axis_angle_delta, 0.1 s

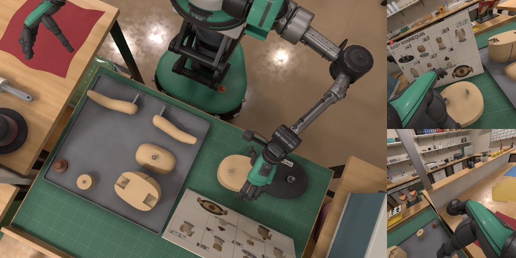R 499 -297 360, 60 43 -67, 57 -82 -1, 96, tips 15 -12 123, 21 106 124, 4 106 125, -13 107 122, -28 104 102. L 549 358 151, 1 -26 -97, -98 -18 4, 96, tips 15 32 111, 21 -125 112, 4 -125 113, -13 -126 109, -29 -119 91. Base. Camera 683 234 1187, -18 -8 -98, -42 91 0

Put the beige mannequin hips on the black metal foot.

right thumb: 0.0 0.0 0.0; index: 0.0 0.0 0.0; middle: 0.0 0.0 0.0; ring: 0.0 0.0 0.0
left position: 0.0 -0.1 -2.2; thumb: 0.0 0.0 0.0; index: 0.0 0.0 0.0; middle: 0.0 0.0 0.0; ring: 0.0 0.0 0.0; little: -0.1 -0.2 -0.3
base: 0.0 0.0 0.0
